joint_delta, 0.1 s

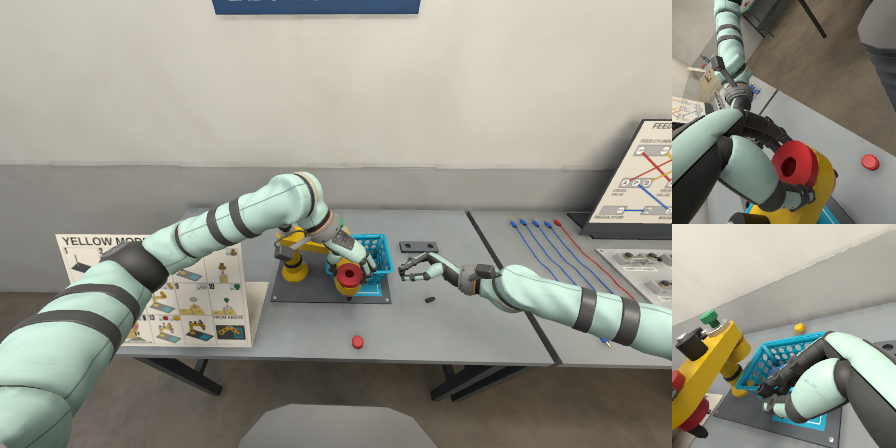R joints 36 77 -59 119 147 -7 6, 414 -148 192, -13 93 -34, 99 8 -14, 7, tips 11 25 105, 20 43 106, 5 46 105. L joints 65 35 -49 110 113 -89 4, 374 -17 236, 0 0 -100, 18 98 0, 45, tips 13 -11 104, 20 -68 106, 5 -70 105. Torso joints 301. Base. Head 2 40. Camera 114 1 634, 72 2 -70, 3 -100 0

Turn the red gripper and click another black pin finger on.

R402425578509500525479493t505518494i499495497m500495497 L511485498459569465408485t501474494i499512499m500514497 B500500500
